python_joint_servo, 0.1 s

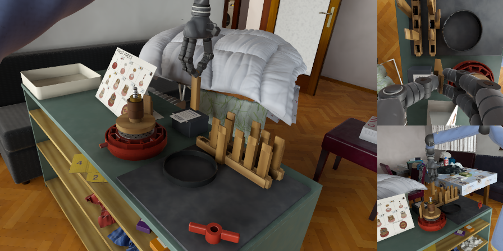R joints 123 3 -119 76 -73 39 -20, 853 82 314, -2 0 -100, -100 1 2, 2, tips 0 -12 176, 15 13 177, -15 12 178. Torso joints 602. Base. Camera 229 -636 600, 57 68 -47, 78 -62 6
arm.servo_j([2.141, 0.061, -2.085, 1.323, -1.268, 0.675, -0.346])
arm.gripper.move(0.002)
arm.move_thumb(0.000, -0.012, 0.176)
arm.move_index(0.015, 0.013, 0.177)
arm.move_middle(-0.015, 0.012, 0.178)
torso.move(0.602)
base.move(0.000, 0.000, 0.000)

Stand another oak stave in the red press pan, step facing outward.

arm.servo_j([2.149, 0.017, -2.086, 1.370, -1.209, 0.686, -0.233])
arm.gripper.move(0.000)
arm.move_thumb(0.000, 0.016, 0.160)
arm.move_index(0.015, -0.009, 0.168)
arm.move_middle(-0.015, -0.010, 0.167)
